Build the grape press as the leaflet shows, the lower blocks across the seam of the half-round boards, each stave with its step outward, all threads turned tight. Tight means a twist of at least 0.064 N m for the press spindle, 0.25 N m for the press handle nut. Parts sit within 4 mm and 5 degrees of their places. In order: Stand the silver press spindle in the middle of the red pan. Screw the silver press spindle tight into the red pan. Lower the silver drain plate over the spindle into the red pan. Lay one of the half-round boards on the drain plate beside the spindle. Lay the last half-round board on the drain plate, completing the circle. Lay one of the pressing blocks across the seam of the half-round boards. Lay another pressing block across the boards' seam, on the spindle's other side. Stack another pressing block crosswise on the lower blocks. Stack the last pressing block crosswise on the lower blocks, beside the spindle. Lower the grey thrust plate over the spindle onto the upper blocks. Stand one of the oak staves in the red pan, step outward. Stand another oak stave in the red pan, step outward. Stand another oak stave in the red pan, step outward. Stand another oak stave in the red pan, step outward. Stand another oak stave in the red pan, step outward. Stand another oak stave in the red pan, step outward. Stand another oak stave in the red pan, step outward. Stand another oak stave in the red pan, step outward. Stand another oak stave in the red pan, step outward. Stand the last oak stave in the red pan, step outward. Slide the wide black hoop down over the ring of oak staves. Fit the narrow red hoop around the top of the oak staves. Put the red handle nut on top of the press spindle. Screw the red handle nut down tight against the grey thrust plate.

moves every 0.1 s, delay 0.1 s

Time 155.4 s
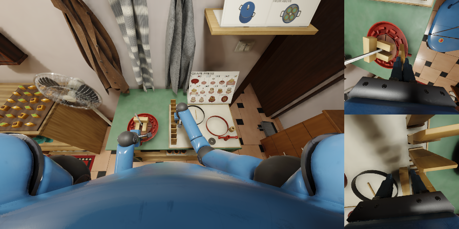C561 R521717352501600507400501497048e549650273 L452689309500594533502533406007e451648211 E500561

hold
hold
R501499500500500500500
R500501500
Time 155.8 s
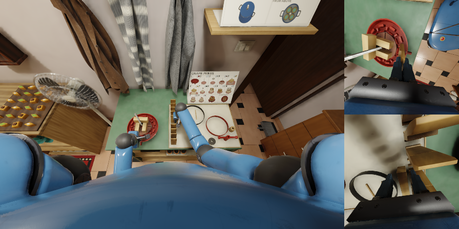C561 R520718353500600507400500500048e548649275 L450689308500594534502534406007e452647209 E500561

R500508501
R501516501500501500500
R501518501
R501518499
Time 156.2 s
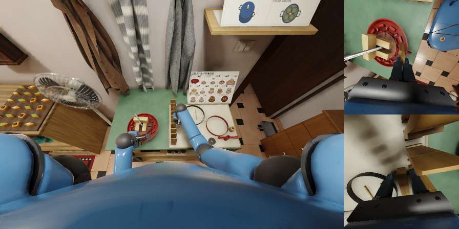C561 R520721355500600508400500501048e548649276 L450689308500594534502534406007e452647209 E500561

R502519496 L500500501
R503518497497500497469
hold
hold
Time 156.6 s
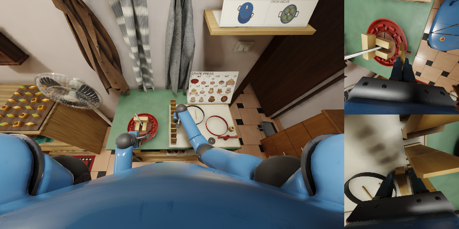C561 R519722356497599511400497500047e548649278 L450689309500594535502535406007e452647211 E500561

hold
hold
hold
hold
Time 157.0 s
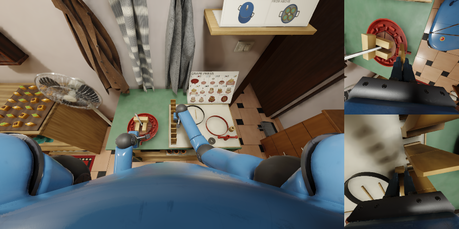C561 R519722356497599511400497501016e548649277 L450689309500594535502535406007e452647211 E500561

hold
R504513495
R504507495495500496531
R503501497
R502496497
